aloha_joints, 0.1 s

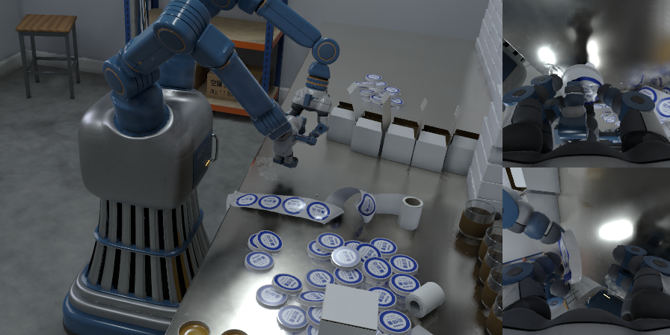R joints 31 37 22 117 41 27 55, 466 -99 82, 23 73 -64, -20 -61 -77, 62, tips 0 -44 113, 15 41 114, -15 41 114. L joints -55 63 -54 86 51 66 152, 488 -76 118, -10 -29 -95, 95 -31 0, 41, tips 0 26 116, 18 -38 118, -17 -38 118. Torso joints 69. Camera 639 -1519 803, -17 85 -49, 97 23 6
[-0.959, 1.095, -0.949, 1.493, 0.892, 1.154, 2.659, 0.36, 0.000, 0.026, 0.116, 0.018, -0.038, 0.118, -0.017, -0.038, 0.118, 0.539, 0.640, 0.386, 2.046, 0.722, 0.470, 0.952, 0.54, 0.000, -0.044, 0.113, 0.015, 0.041, 0.114, -0.015, 0.041, 0.114, 0.069]

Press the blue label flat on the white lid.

[-0.958, 1.095, -0.949, 1.493, 0.892, 1.154, 2.659, 0.23, 0.000, 0.010, 0.107, 0.015, -0.023, 0.113, -0.015, -0.025, 0.114, 0.541, 0.618, 0.369, 2.034, 0.707, 0.509, 0.967, 0.54, 0.000, -0.042, 0.113, 0.015, 0.042, 0.114, -0.015, 0.042, 0.115, 0.069]
